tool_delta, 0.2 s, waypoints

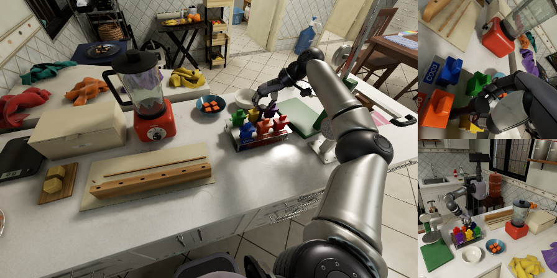R 203 409 495, 2 100 0, -98 2 19, 23, tips 14 20 104, 21 55 105, 5 56 105, -9 36 47. Base. Head -16 50. Camera 563, 0 77 64, 100 0 0

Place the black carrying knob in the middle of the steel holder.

R500500502500500500485t501521493i498489497m501490496r500500500 B500500500
